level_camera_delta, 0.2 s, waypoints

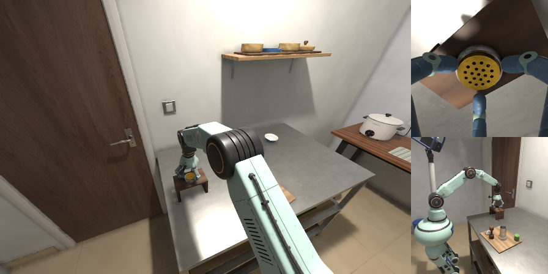R -83 612 543, -1 100 0, -69 -1 72, 55, tips 0 -36 137, 31 18 137, -31 18 136. Base. Camera 733, 0 55 83, 100 0 0

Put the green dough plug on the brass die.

R500487500500500500501t500500500i500500500m500499500 B500500500
